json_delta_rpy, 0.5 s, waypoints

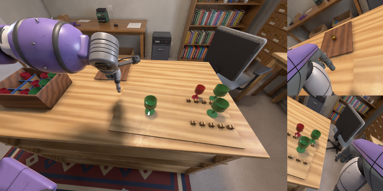R 345 -340 291, 0 0 -100, 100 0 0, 96, tips 15 -12 123, 21 106 124, 4 106 125, -13 107 122. L 466 262 142, 1 1 -100, -76 -65 -1, 44, tips 15 -6 124, 15 -87 125, 6 -44 74, -10 -40 66. Base. Head 20 48. Camera 171 27 458, 63 23 -74, 34 -94 0

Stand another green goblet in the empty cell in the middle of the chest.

{"right": {"position": {"x": 0.1, "y": 0.0, "z": -0.1}, "rotation": {"roll": 0.1, "pitch": 0.0, "yaw": 0.0}, "thumb": {"thumb_x": -0.1, "thumb_y": 0.0, "thumb_z": 0.0}}, "left": {"position": {"x": -4.1, "y": -162.6, "z": -11.5}, "rotation": {"roll": -0.3, "pitch": 0.5, "yaw": -0.5}, "thumb": {"thumb_x": 0.1, "thumb_y": 0.2, "thumb_z": 0.0}, "index": {"index_x": 0.0, "index_y": -0.2, "index_z": 0.0}, "middle": {"middle_x": 0.0, "middle_y": -0.3, "middle_z": -0.7}, "ring": {"ring_x": 0.0, "ring_y": 0.0, "ring_z": 0.1}}, "base": {"forward": -0.1, "left": 0.1, "turn_left": 0.0}}
